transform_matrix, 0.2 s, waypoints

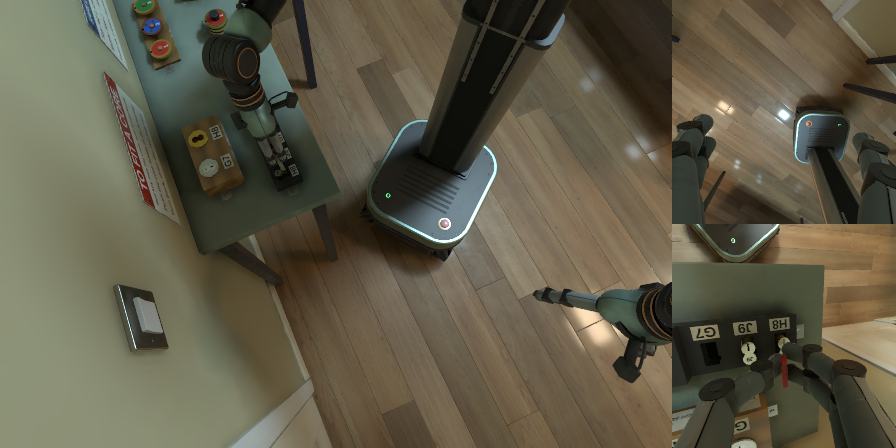R 424 -299 92, 17 26 -95, 57 76 31, 0, tips 0 -6 145, 12 6 145, -12 6 146. L 470 326 221, 0 0 -100, 0 -100 0, 126, tips 0 75 145, 12 -74 147, -12 -74 147. Base. Camera 668 32 863, -21 -18 -96, -49 87 -5
right matrix: -0.805 0.567 0.174 0.424 0.593 0.763 0.256 -0.299 0.012 0.310 -0.951 0.092; gripper: 0.000; thumb: 0.000 -0.006 0.145; index: 0.012 0.006 0.145; middle: -0.012 0.006 0.146
left matrix: 1.000 0.000 -0.002 0.470 0.000 -1.000 0.000 0.326 -0.002 0.000 -1.000 0.221; gripper: 0.126; thumb: 0.000 0.075 0.145; index: 0.012 -0.074 0.147; middle: -0.012 -0.074 0.147
base: 0.000 0.000 0.000

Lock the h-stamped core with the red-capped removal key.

right matrix: -0.799 0.593 0.099 0.430 0.601 0.786 0.143 -0.291 0.007 0.174 -0.985 0.092; thumb: 0.000 0.021 0.127; index: 0.012 -0.017 0.132; middle: -0.012 -0.019 0.131
left matrix: 1.000 0.000 -0.002 0.471 0.000 -1.000 0.000 0.326 -0.002 0.000 -1.000 0.220
